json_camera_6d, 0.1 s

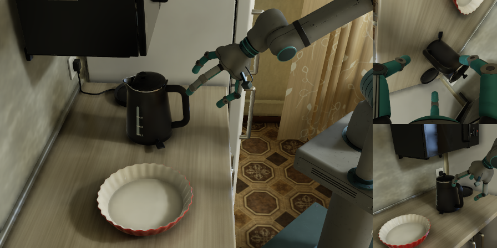R 52 -113 1327, -66 55 51, -73 -61 -30, 134, tips 0 -77 179, 66 38 179, -66 38 179. Camera 864, 1 -82 -58
{"arm": {"position": [0.052, -0.113, 1.327], "rotation": [-0.146, 0.568, -0.810, -0.734, -0.611, -0.296], "gripper": 0.134, "thumb": [0.000, -0.077, 0.179], "index": [0.066, 0.038, 0.179], "middle": [-0.066, 0.038, 0.179]}}

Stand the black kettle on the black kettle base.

{"arm": {"position": [0.052, -0.114, 1.327], "rotation": [-0.149, 0.569, -0.809, -0.732, -0.613, -0.297], "gripper": 0.134, "thumb": [0.000, -0.077, 0.179], "index": [0.067, 0.039, 0.179], "middle": [-0.067, 0.039, 0.179]}}
